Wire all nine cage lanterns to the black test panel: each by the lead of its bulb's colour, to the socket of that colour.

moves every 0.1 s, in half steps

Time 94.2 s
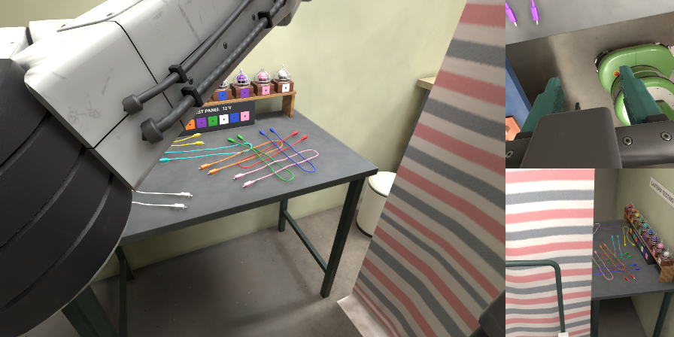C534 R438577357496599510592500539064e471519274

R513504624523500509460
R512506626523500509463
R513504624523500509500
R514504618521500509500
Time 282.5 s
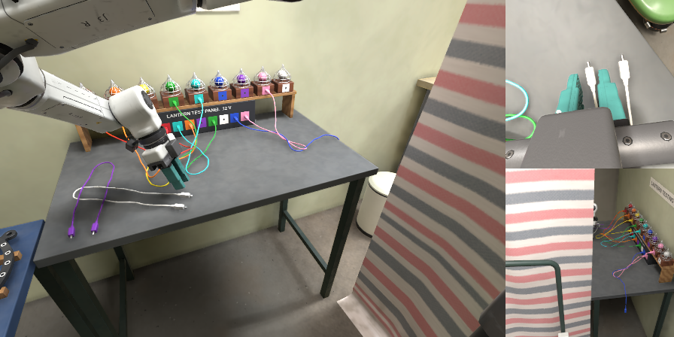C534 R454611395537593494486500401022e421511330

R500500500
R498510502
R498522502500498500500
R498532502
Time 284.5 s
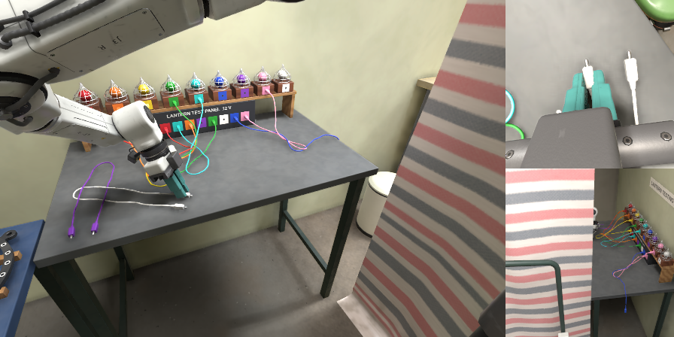C534 R453620396537593495487500401011e424520330

R505482503
R510464510500496500500
R515446524500486500500
R524436538500474498500
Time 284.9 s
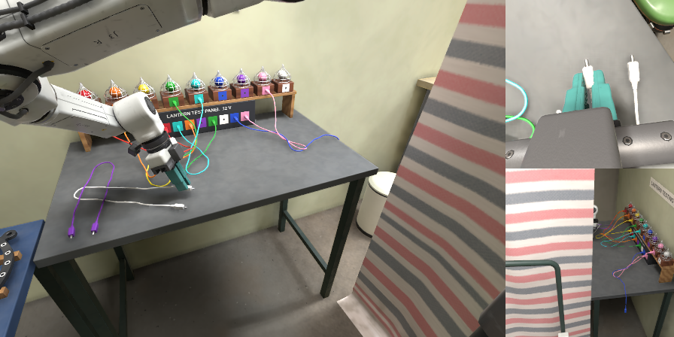C534 R455613398537593497491500400011e423517330

R536434557500460498500
R545440574500450500500e490488524
R549454583500444500500e490496537
R548468587500442498500
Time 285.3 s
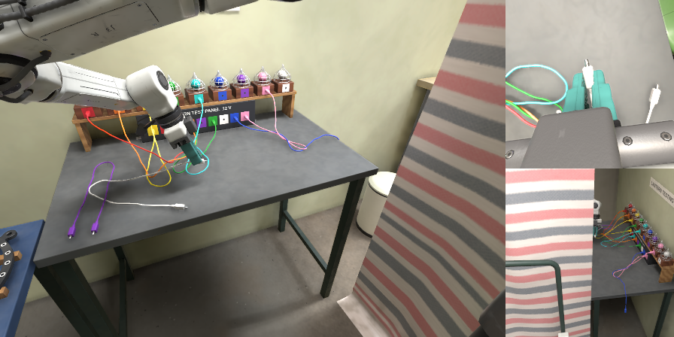C534 R463601413536593509525500403011e421514334

R546480586500440498500
R544488584500438500500
R542492584502438500500
R536494584502438500500
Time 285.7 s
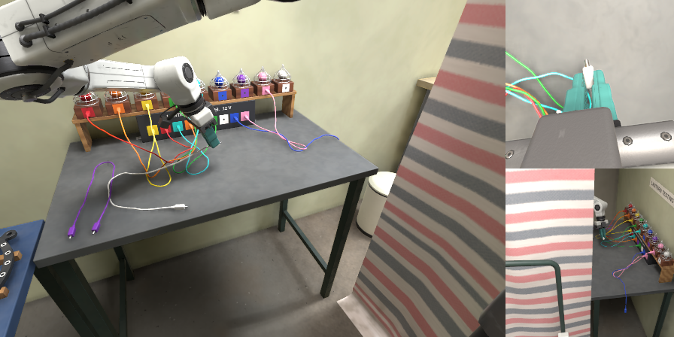C534 R473598431529593524565500424011e421520346

R530496585502438500500
R526498586500436498500
R521500589500436498500
R516502590502438500500
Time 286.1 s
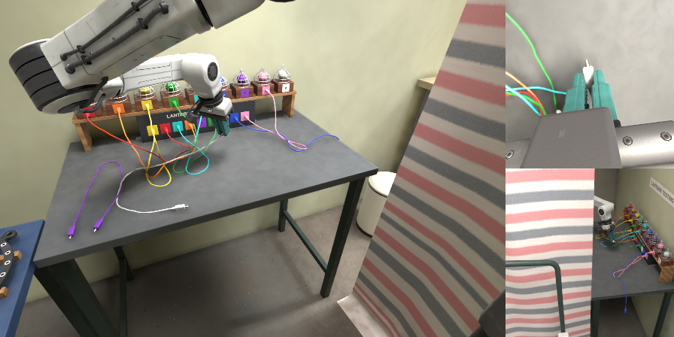C534 R479598450516592535592500460011e426531360

R510506591502438502500
R503510593502438500500
R501514597500440500500e549536591
R496516600500442500500e550524596
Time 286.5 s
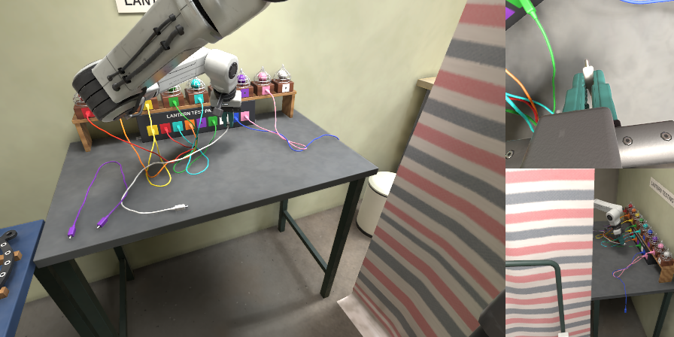C534 R480600470498592539600500504011e435541378

R490522596502448502500e551518590
R486526589502456500500e550512577
R483528576502470500500
R482530560500482500500
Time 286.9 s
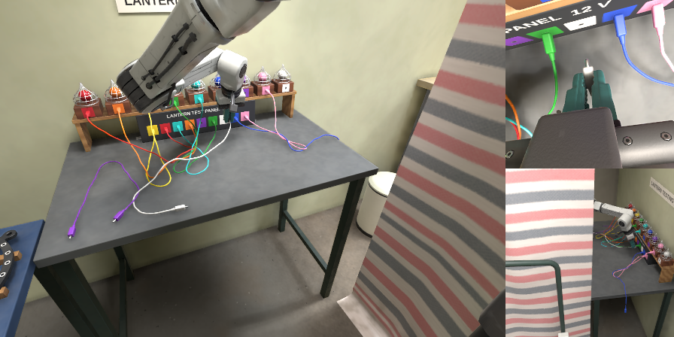C534 R477605489486592536593500536011e445543395

R485530540
R489524522502498500500
R496512509
hold
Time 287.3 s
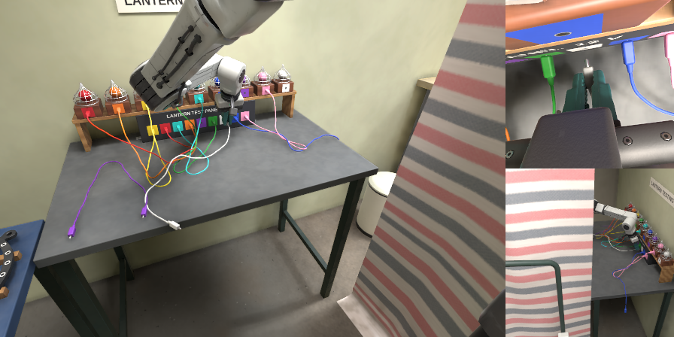C534 R475610495485592536592500539011e449544399

hold
hold
hold
R497500505
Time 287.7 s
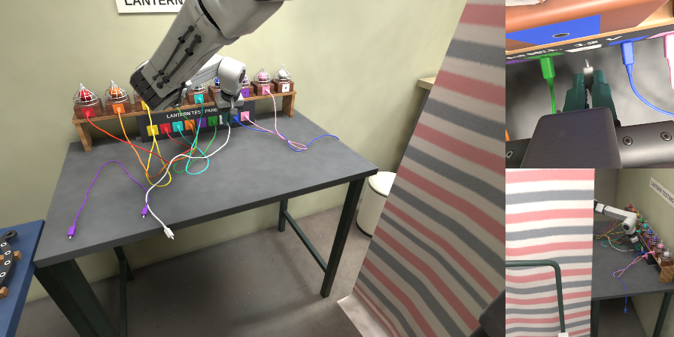C534 R475610495485592536592500539011e449544399

R495500511
R495498513
R496498509
R496498509
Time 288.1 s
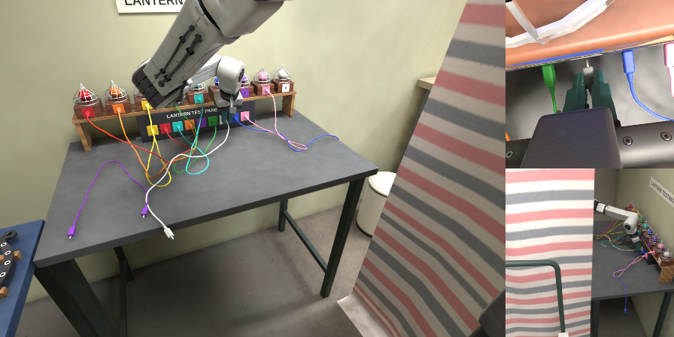C534 R474610497485592536592500539011e450544401

R495500511
R493500513
R492498517
R492498519
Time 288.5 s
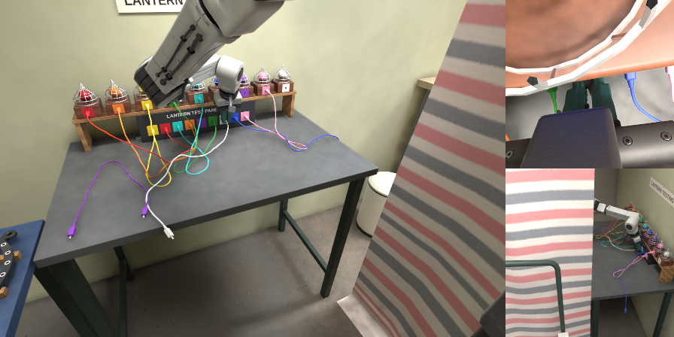C534 R474610500485592536592500539011e451543403

R492498517
R492498517
R492500517
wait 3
R496500509
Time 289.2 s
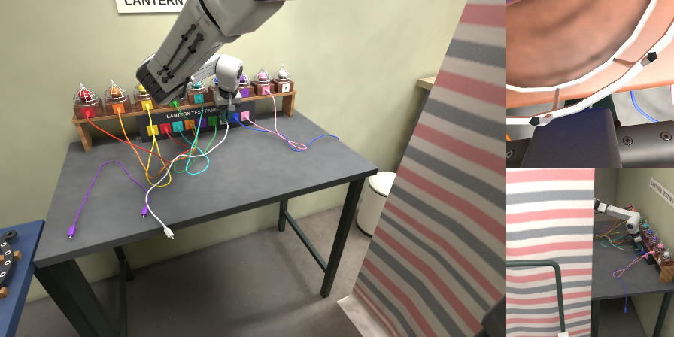C534 R474610500485593534592500539011e451542404

R498498502506500501511
R498498500e493498494
hold
hold
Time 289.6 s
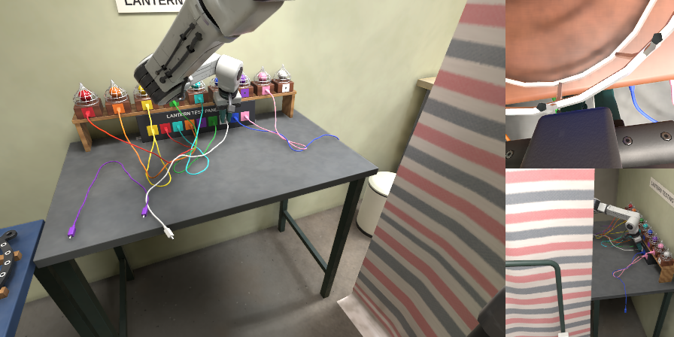C534 R473610500485592535592500539019e450542403

hold
hold
hold
hold
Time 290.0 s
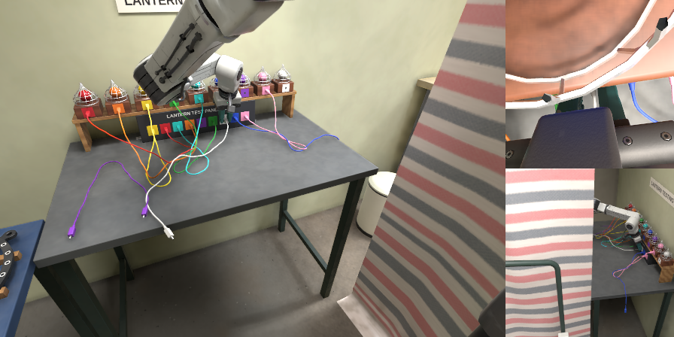C534 R473610500485592536592500539022e450542403

R502486490
R505470477500498502500
R504462454500492502500
R502464431500482500500
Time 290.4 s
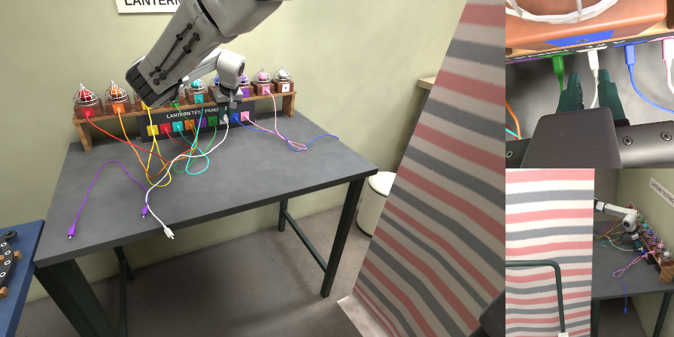C534 R474604493483592535590501543022e447542399

R496472411500466500500e476518443
R492482402500452500500e485524441
R484492400498444500500e494530443
R477496402498442500500e501532443
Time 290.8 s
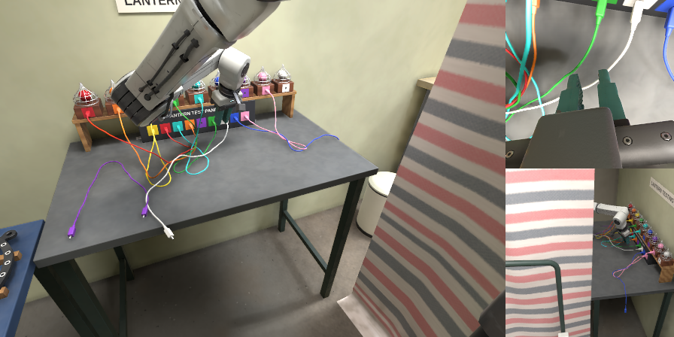C534 R471600472472592528570500571022e444547387

R472500407498440500500e504532446
R471500411498438500500e510530449
R468500415498438500500e513530452
R467500419500438500500e515528454
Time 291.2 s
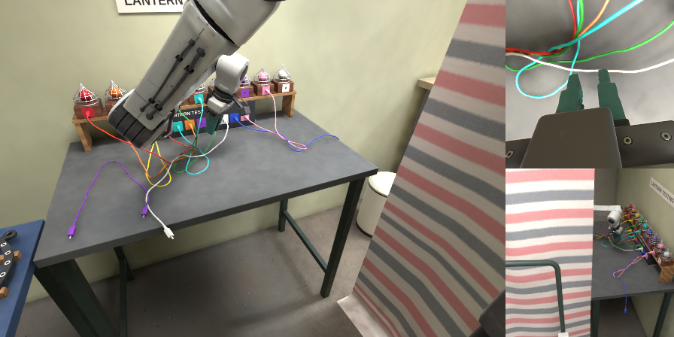C534 R465600454463592513533500594022e445554375

R467502421500436500500e517528455
R468502423498436500500e518526457
R468502425498438500500e493500466
R468502425498438500500e458466476
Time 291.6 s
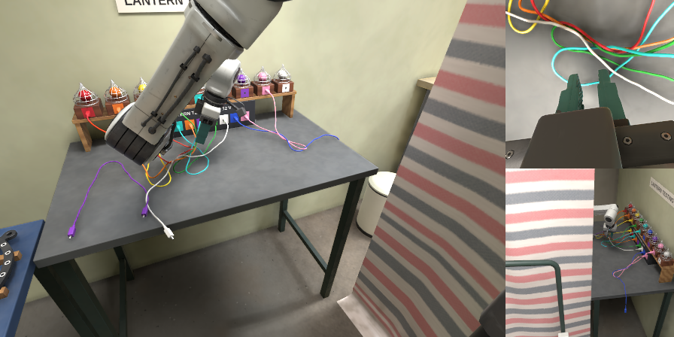C534 R458601438462592496487499599022e447558366

R468500425500438500500e443448479
R468500425500438500500e450452474
R467502427498438500500e465464465
R467502427498436500500e475474457
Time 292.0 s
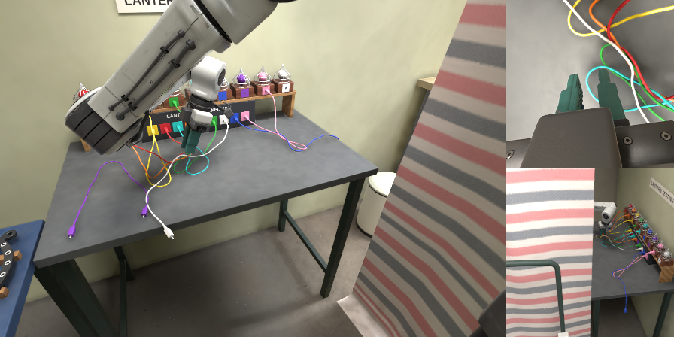C534 R451601422468592479445500583022e437548359

R469502427500438500500e483482447
R470504425500438498500e491488439
R468506425500438498500e501496433
R466508423500440500500e508500428
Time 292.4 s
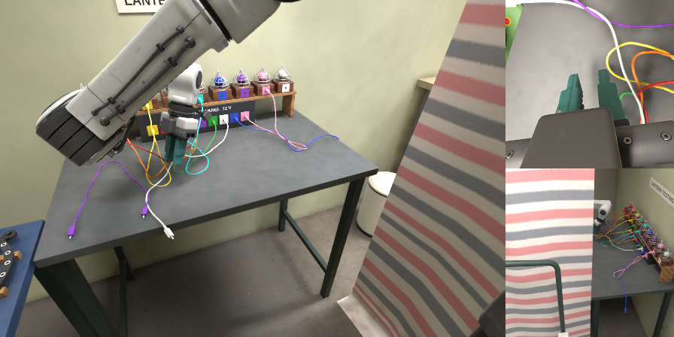C534 R444602406481593467413499550022e435546346

R467512421500442500500e517506424
R465514420500442500500e528510422
R466518423500446500500e533512426
R467520427500452500500
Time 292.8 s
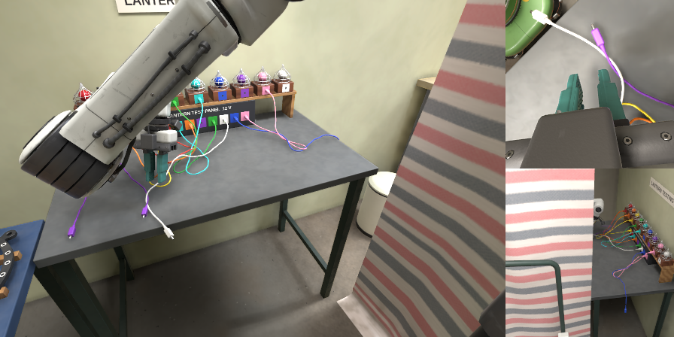C534 R437606389495593463401499511022e440547330

R472522436500462500500
R475522447500470500500
R482520461500480500500
R487516475500490500500
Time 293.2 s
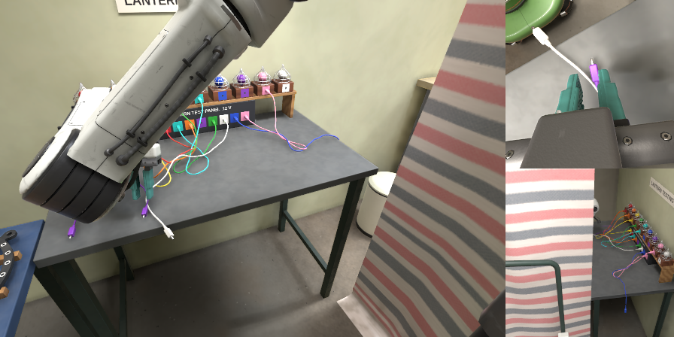C534 R432610379503593463400500491022e446549320

R493510486
hold
R500498500500500500500
hold
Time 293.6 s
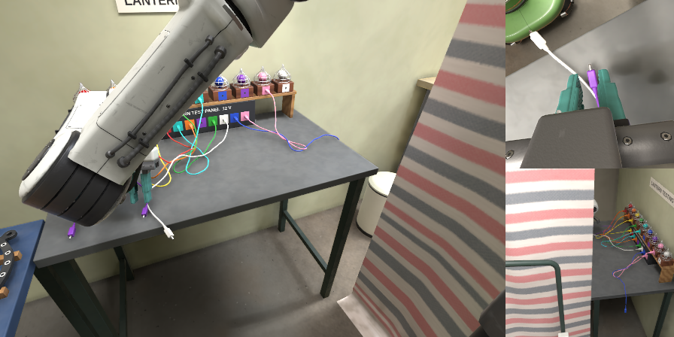C534 R432611377504593463401500490022e447549318

hold
hold
R500500502
hold
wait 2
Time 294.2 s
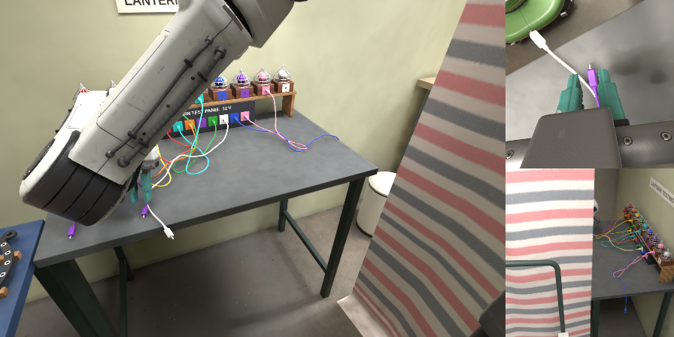C534 R432611378504593463401500490022e447549319

R493508496500498500500
R486516491
R484524488500496500500
R486528489e500500498
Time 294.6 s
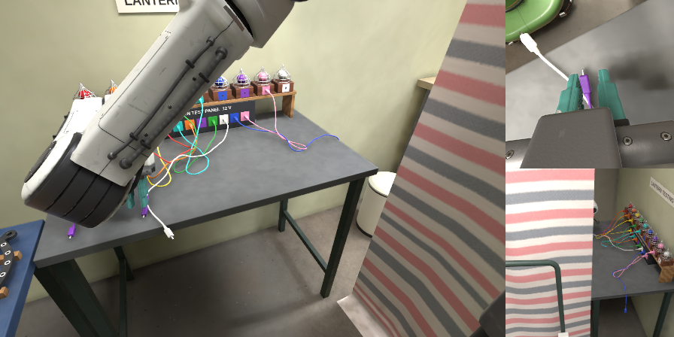C534 R429615376505593463401500488022e448550318

R489524493500498500500
R493516496
R493510494
R488504491
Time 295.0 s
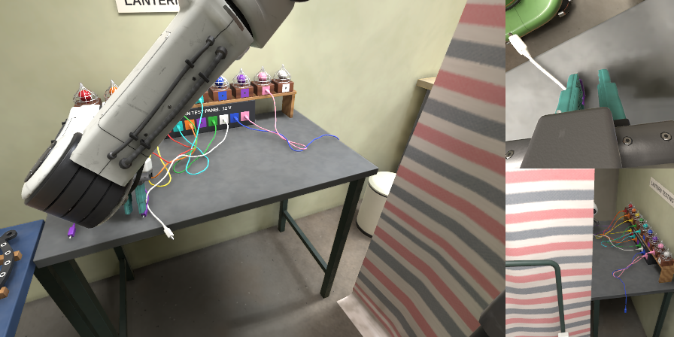C534 R427618375505593463401500487022e448550318

R482502488
R480502487
R478502487
R480500487
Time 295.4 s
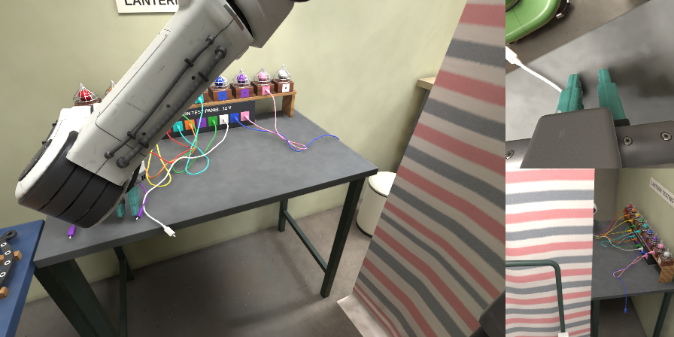C534 R423618373505593463401500487022e447549317

R488490491
R498478500
R512468517
R524468528e489496514
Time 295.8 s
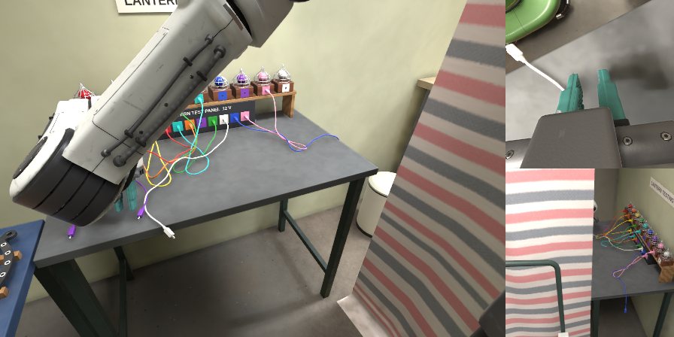C534 R424613374505593463401500487022e446548317

R519480523
hold
hold
hold
R509506490500504500496
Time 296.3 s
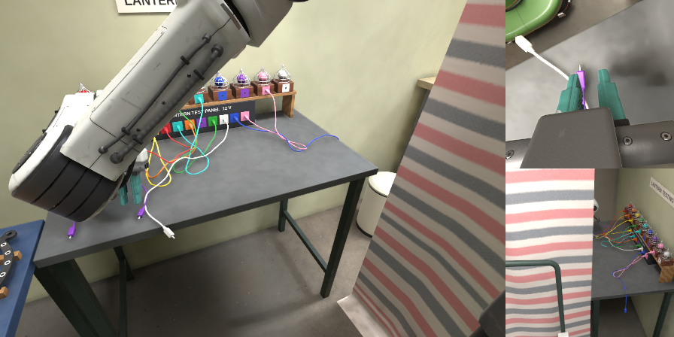C534 R426611376505593463401500487022e445548318

R517516481502508500500
R517528477504512501500
R515536479504514499500
R511534488
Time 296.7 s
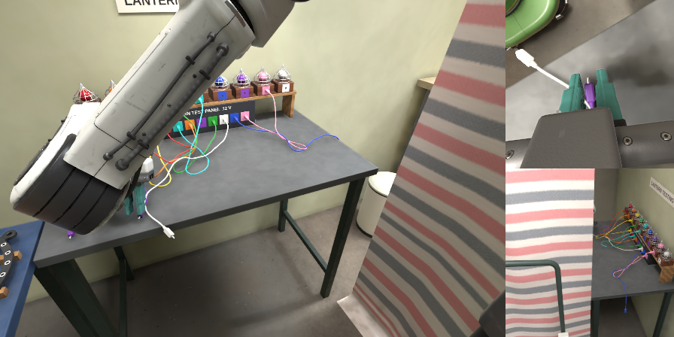C534 R429617372502593464400500495018e449548313

R505524497
R501512506
R499504512
R500500516
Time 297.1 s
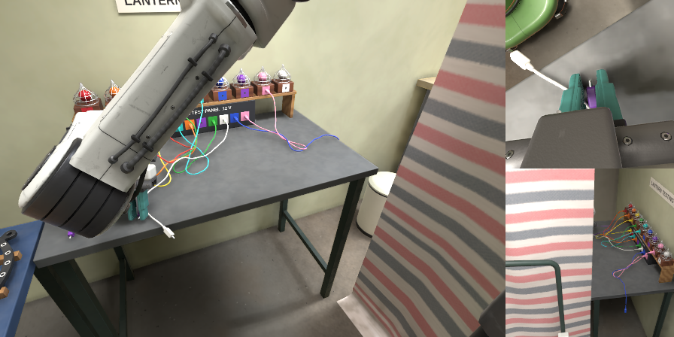C534 R430620373502594465400500496018e450550315

R500500516
R498500516
R498500516
R500498516
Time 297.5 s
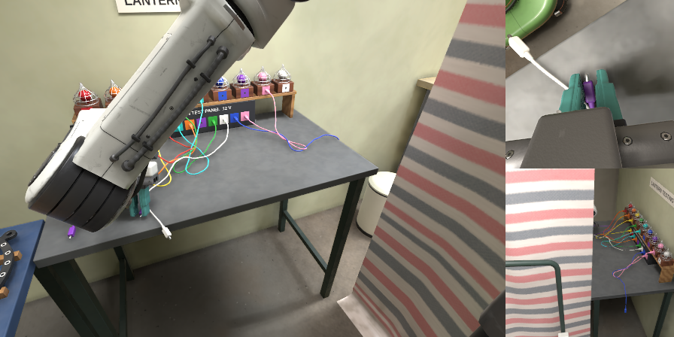C534 R429621376502594465400500496018e449551318

R501498515
R500500508
hold
hold
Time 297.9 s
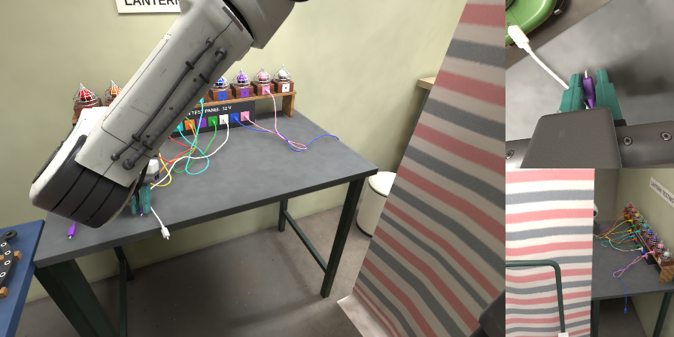C534 R429621378502594465400500496018e448551319

R500498500500502500482
hold
R500500500
hold
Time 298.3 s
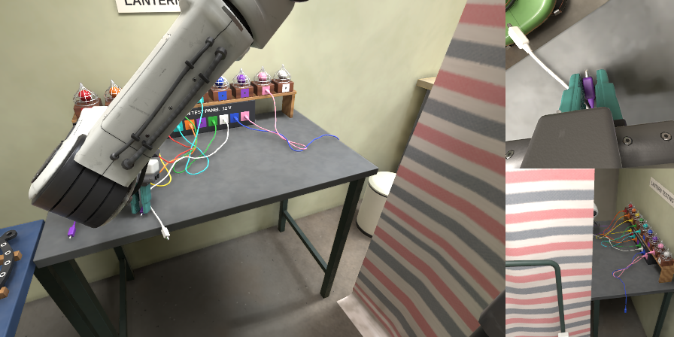C534 R429620378501594465400500497016e448551319

hold
hold
hold
hold
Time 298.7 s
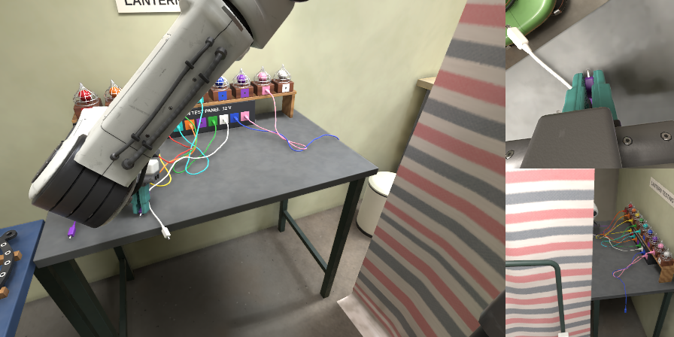C534 R429621378501594465400500497011e448551319

R501494488e499490485
R502490474e502486474
R502496466
R501506469500500500510
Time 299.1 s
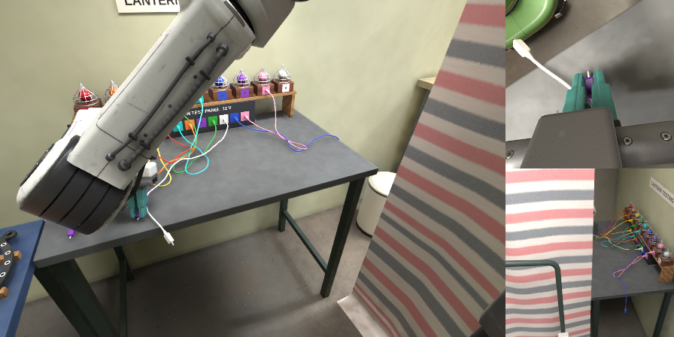C534 R430620373501594465400500497011e449549315

R500508482500500500508
hold
hold
hold
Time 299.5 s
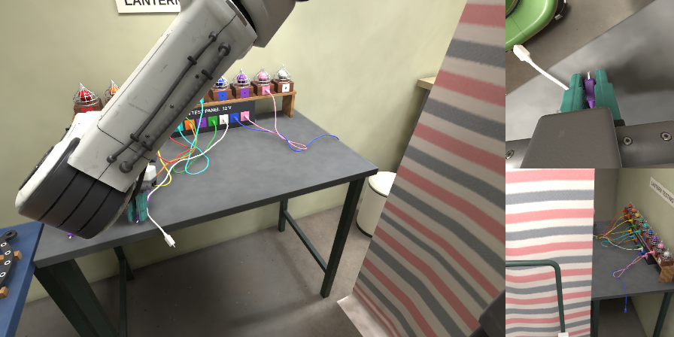C534 R430621371501594465400500497019e450549313

hold
hold
R500498510
R499498520500500500481
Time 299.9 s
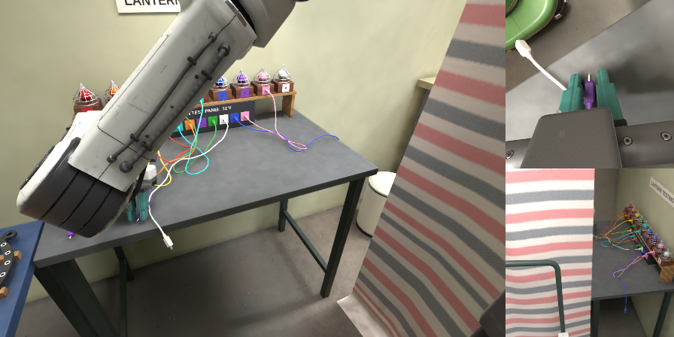C534 R430620373501594465400500497015e450549314

R500498516
R501500506
hold
hold
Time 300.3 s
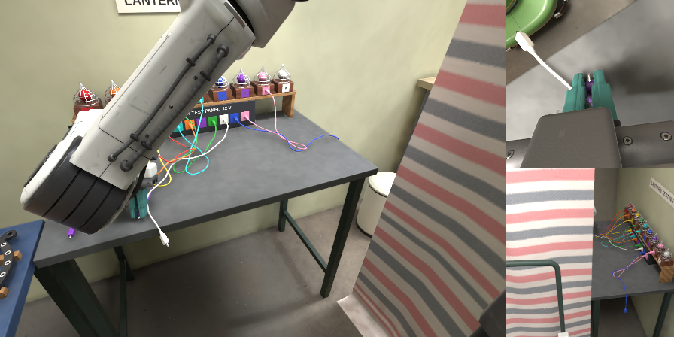C534 R430620374501594465400500497011e449550316

hold
R503482505
R504462511500502500500
R504446519500514500500
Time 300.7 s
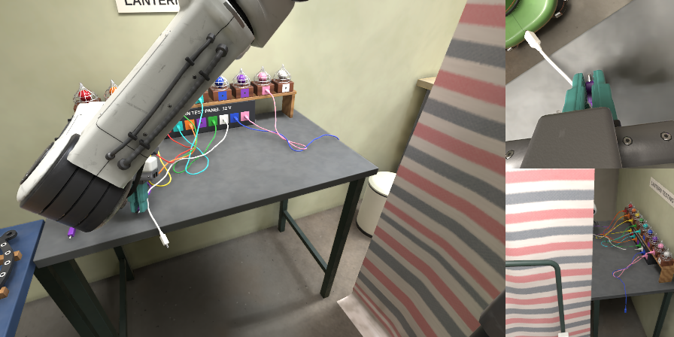C534 R430615376500594465400500499011e448549316

R504436526500530500500e463468510
R507432532500546500500e453458516
R507436541500556500500e451458526
R509448549498560500500e453460536
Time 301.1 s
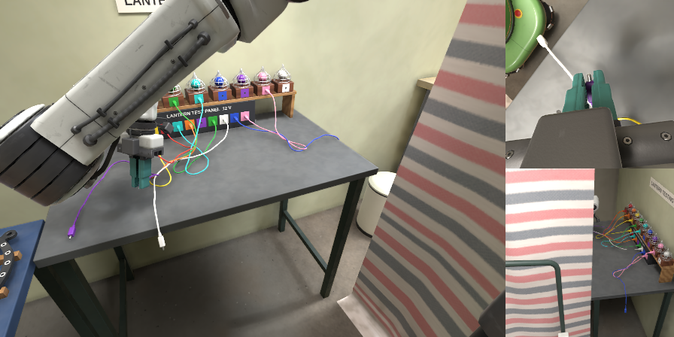C534 R431602384488594467406500534011e440542319

R510460556498562500500e444448547
R513472560500564500500e441440552
R515484561500564500500e453450553
R519492560500564500500e468466550
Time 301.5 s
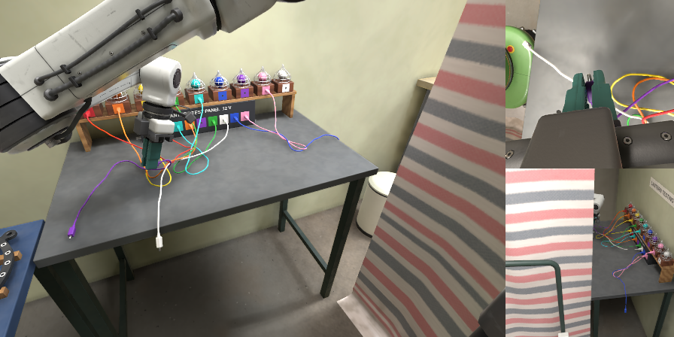C534 R434596396474593475432500573011e428531330

R522496556500562500500e475474546
R525500553500562500500e480478543
R527500551500564500500e482478541
R532502548500564500500e483476539
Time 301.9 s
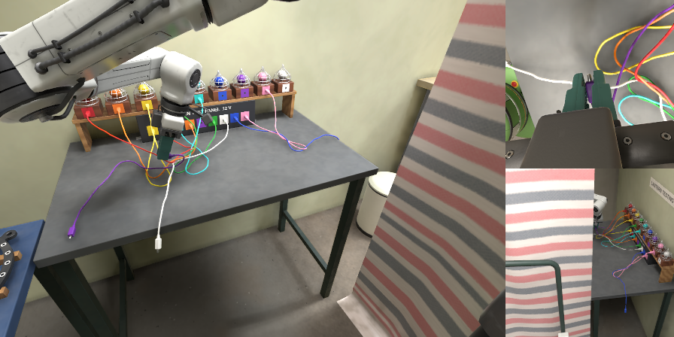C534 R440596408465593490473501596011e424525340

R537502545502564500500e485476538
R539502544502564500500e488476536
R540504542500562500500e494490527
R540506542500562500500e496494526
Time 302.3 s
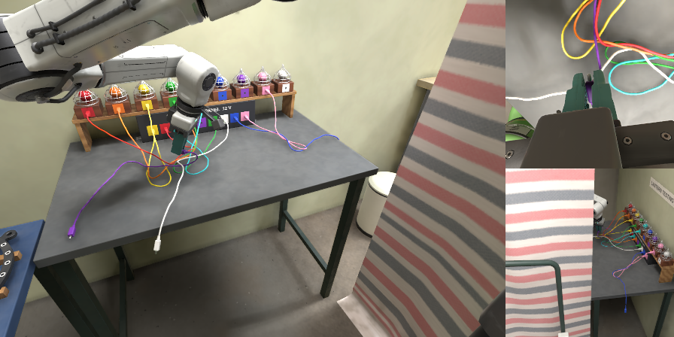C534 R448597417464593507520500598011e421521348

R544506539500564500500e493486529
R547504537500564500500e490476535
R547504537500564500500e492474537
R549506536500564498500e493474537
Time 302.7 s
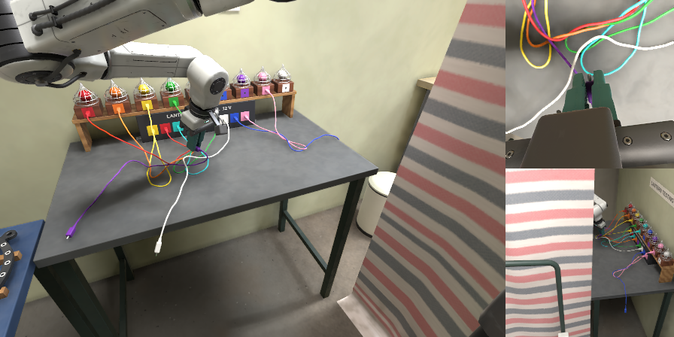C534 R458599426471593523563501578011e420517356

R549508536500562498500e495474540
R552510534500562500500e496476544
R553510537500564500500e499478549
R557512536500564498500e500474553
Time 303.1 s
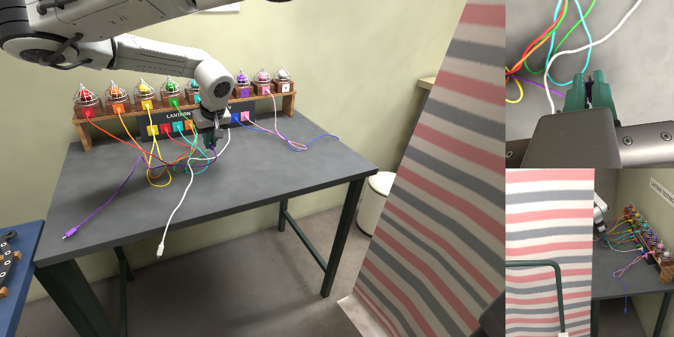C534 R469601433485593533592501540011e419512365

R557514536500562498500e505474561
R559518538500562500500e509478568
R557526538500562500500e515484571
R546538531502556500500e516488565
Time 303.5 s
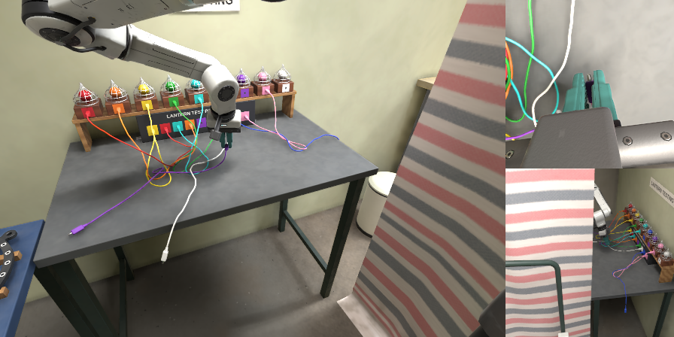C534 R481606441501593537600501495011e421508380

R532548522502550498500
R517552514500538498500
R505552507500524500500
R502544502500512500500
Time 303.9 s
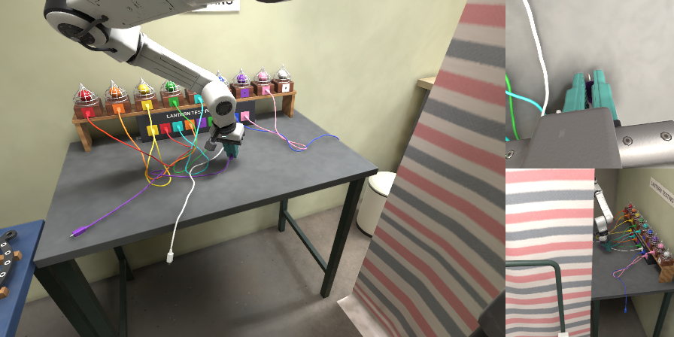C534 R485617444511593536596500471011e424508389

R500530500500504500511
R500516498
hold
hold
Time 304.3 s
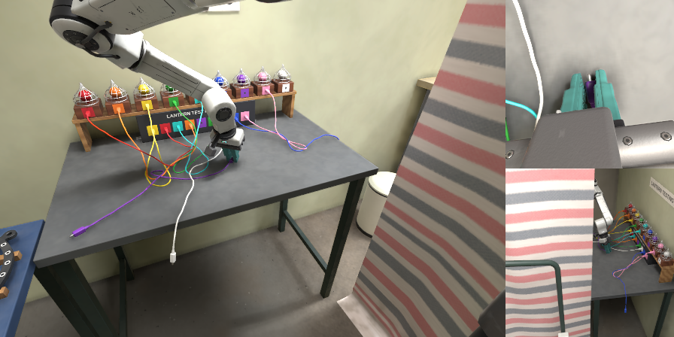C534 R485620444511593536595500470020e425511390

hold
hold
R500496500
R500486500
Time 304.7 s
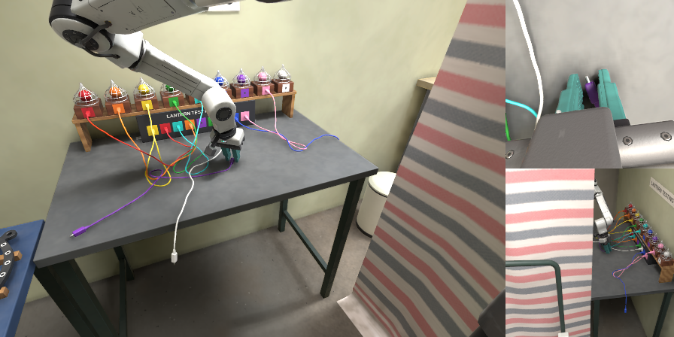C534 R485620444511593536596500470022e425511390

R498472498
R495460487
R493458476
R494472482
